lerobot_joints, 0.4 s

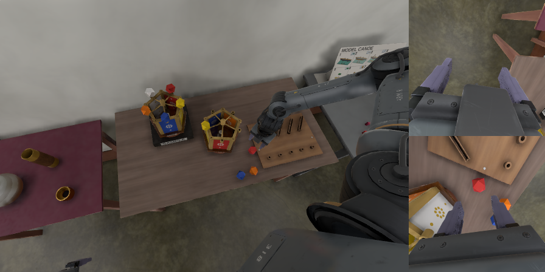R joints 58 81 -108 109 -43 -19 18, 261 -449 149, 0 0 -100, -100 -4 0, 54. L joints -10 7 12 111 38 -105 7, 340 399 195, 1 0 -100, 82 -58 0, 94. Torso joints 638. Base. Camera 203 -41 956, 29 -28 -92, -69 -72 0
{"right_j1.pos": 57.9, "right_j2.pos": 81.0, "right_j3.pos": -108.0, "right_j4.pos": 109.1, "right_j5.pos": -43.2, "right_j6.pos": -19.1, "right_j7.pos": 18.4, "right_grip.pos": 58, "left_j1.pos": -10.4, "left_j2.pos": 7.5, "left_j3.pos": 11.8, "left_j4.pos": 111.1, "left_j5.pos": 38.4, "left_j6.pos": -105.1, "left_j7.pos": 7.0, "left_grip.pos": 100, "t1.pos": 637.9, "forward.pos": 0.0, "left.pos": 0.0, "turn_left.pos": 0.0}

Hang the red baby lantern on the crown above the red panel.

{"right_j1.pos": 52.2, "right_j2.pos": 73.8, "right_j3.pos": -112.2, "right_j4.pos": 98.8, "right_j5.pos": -32.3, "right_j6.pos": -17.4, "right_j7.pos": 17.7, "right_grip.pos": 58, "left_j1.pos": -10.4, "left_j2.pos": 7.4, "left_j3.pos": 11.8, "left_j4.pos": 111.0, "left_j5.pos": 38.5, "left_j6.pos": -105.0, "left_j7.pos": 7.0, "left_grip.pos": 100, "t1.pos": 637.9, "forward.pos": 0.1, "left.pos": 0.1, "turn_left.pos": 0.0}
